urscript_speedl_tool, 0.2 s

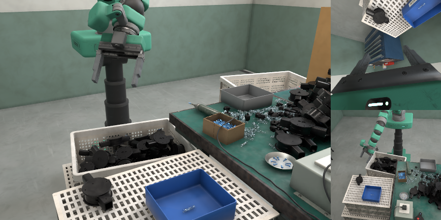R -129 216 692, -17 75 -63, 98 5 -20, 94. Camera 473, 0 40 92, 100 0 0

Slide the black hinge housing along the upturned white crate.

speedl(in_tool([-0.153, -0.092, 0.162, 0.03, -0.23, 0.18]), a=5)
rq_move(37)
